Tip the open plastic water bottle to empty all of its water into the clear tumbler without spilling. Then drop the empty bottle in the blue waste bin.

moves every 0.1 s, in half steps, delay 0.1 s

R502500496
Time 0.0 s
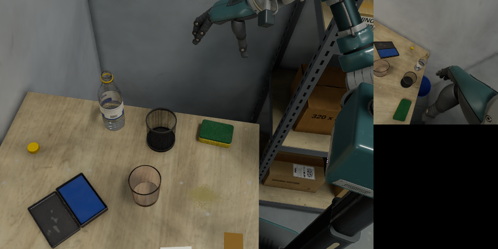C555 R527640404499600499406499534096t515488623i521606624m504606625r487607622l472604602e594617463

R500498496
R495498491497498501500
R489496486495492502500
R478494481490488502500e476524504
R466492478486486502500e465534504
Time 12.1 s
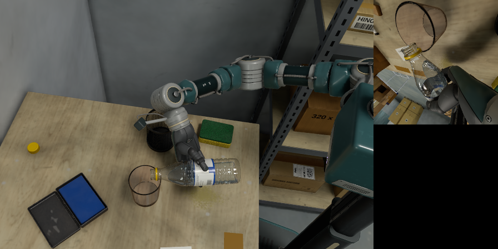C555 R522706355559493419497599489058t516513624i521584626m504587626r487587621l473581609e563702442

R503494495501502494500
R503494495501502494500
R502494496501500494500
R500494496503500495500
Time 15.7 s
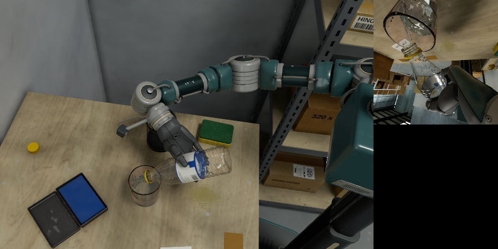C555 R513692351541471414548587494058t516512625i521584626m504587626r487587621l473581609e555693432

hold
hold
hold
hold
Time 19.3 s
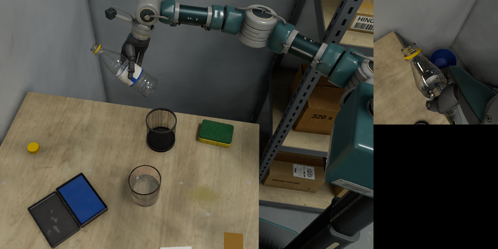C555 R464712445491572432463561570058t516512625i521583626m504587626r487587621l473581609e562668455

R481580559527514522500
R484584557527512522500
R487586556527512522500
R489588552526514521500
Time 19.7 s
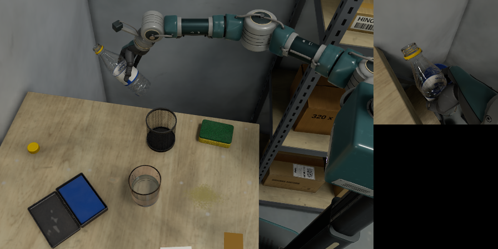C555 R458730460473582449462540584058t516512625i521583626m504587626r487587621l473581609e565675459

R492590549526514521500
R494590546526514521500
R496588542524512520500
R500576533521510517500
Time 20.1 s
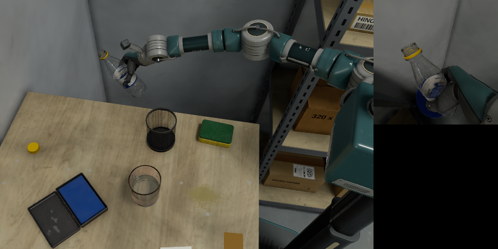C555 R455749473457585469467517593058t516512625i521583626m504587626r487587621l473581609e566685458

R502562523518510513500
R503542512511508510500
R504524506506504505500
R504508502
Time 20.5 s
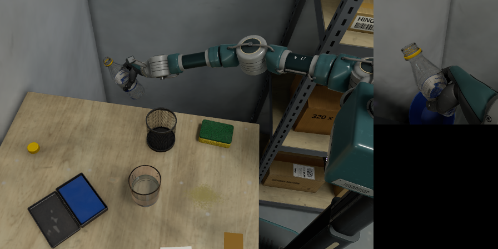C555 R454763481447583483472502596058t516512625i521583626m504587626r487587621l473581609e564694451

R506502496502502501500
hold
hold
hold
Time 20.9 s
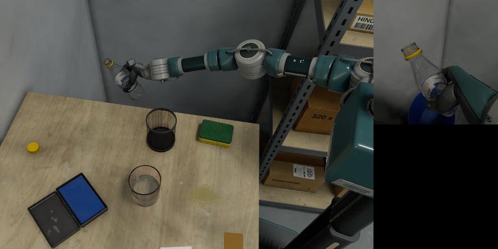C555 R454765482446583485473500596058t516512625i521583626m504587626r487587621l473581609e564696449

hold
Rt500514498i500492499m500494499r500498500
Rt500505500i500497500m500498500r500499500
Rt500499500i500501500m500501500r500501500
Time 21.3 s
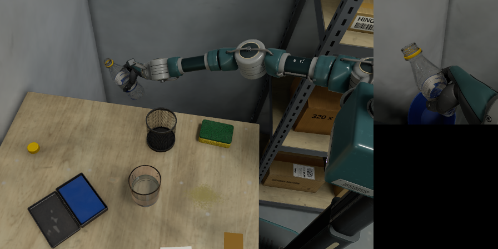C555 R454764482446583485473500596058t516512624i521583626m504587626r487587621l473581609e564696449

Ri500502500m500502500r500502500l500502500
Rt500499500i500502500m500502500r500503500l500503500
Rt500499500i500502500m500502500r500503500l500503500
Rt500495500i500505500m500505500r500505500l500505500
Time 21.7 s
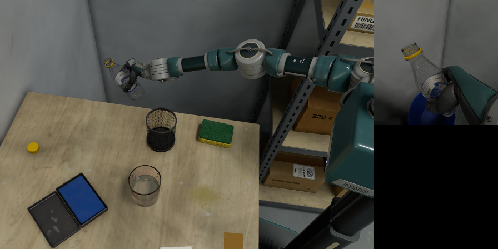C555 R454764482446583485473500596062t516510625i521585625m504589625r487589621l473583609e564696449

Rt500488500i500510500m500510500r500510500l500510498
Rt499489500m500508500r500507500l500509498
Rm500503500r500503500l500506498
Rt499496500i500503500m500500499r500501500l500504499
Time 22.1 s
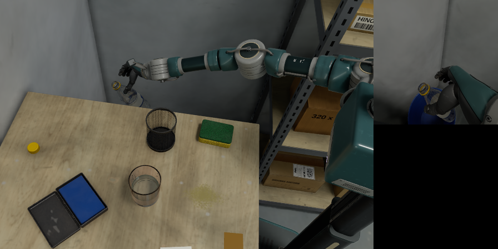C555 R454764482446583485473500596081t516500625i521595626m504597626r487598622l473592608e564696449

R504488495t500493499i500505500m500505499r500506500l500508496
R504478495t500491499i500507500m500509500r500507500l500509495
R506456496i500507499r500507500l499508496
R506438496t500496499i500505499r500504500l500503499
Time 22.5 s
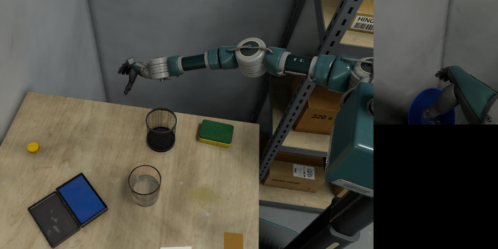C555 R454762482446583485473500596095t515492624i521601625m504602625r487603622l473600604e564694451

R505428498
R504432495l500500501
R503446495
R503466495
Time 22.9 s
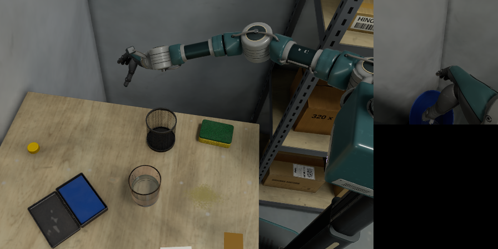C555 R454749482446583485473500596096t515488623i521605624m504606625r487607622l472604603e567685459

R502484496
hold
hold
hold
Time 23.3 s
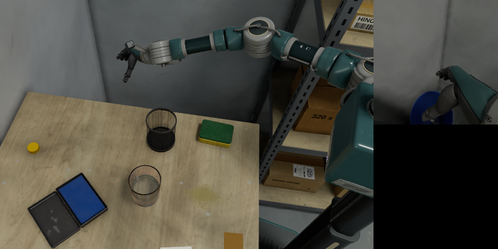C555 R454744482446583485473500596096t515488623i521605624m504606625r487607622l472603603e568683461

R504498495
hold
hold
hold
